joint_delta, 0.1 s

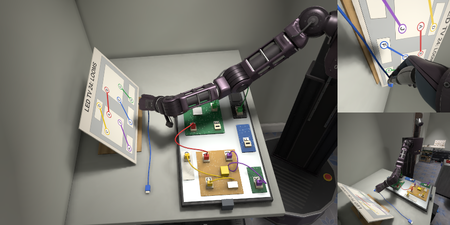R joints 37 31 18 44 134 67 -160, 424 -640 95, -57 -46 -68, 56 -82 9, 0, tips 12 35 106, 14 46 106, 5 38 53, -9 36 47, -18 35 43. Torso joints 747. Base. Camera 1019 -71 1040, -50 -38 -78, -55 83 -6

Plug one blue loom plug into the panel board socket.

R499500497492499496508500t502523491i504476489m500500500r500500500l501499501 T525 B500500500
